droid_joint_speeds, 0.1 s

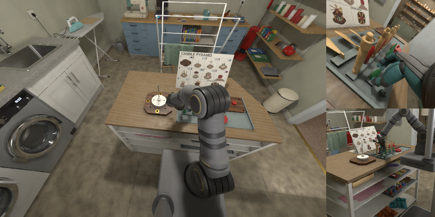R joints -19 34 7 110 122 -54 -23, 480 59 57, 26 2 -97, 9 -100 1, 33, tips 13 17 104, 20 62 105, 5 63 105. Torso joints 586. Base. Camera 12 167 708, 58 6 -81, 11 -99 0

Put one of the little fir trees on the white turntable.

[-0.03, 0.17, -0.03, -0.04, -0.09, 0.07, 0.14, 0.58, 0.000, 0.000, 0.000, 0.000, 0.000, 0.000, 0.000, 0.000, 0.000, 0.000, 0.000, 0.000, 0.00]
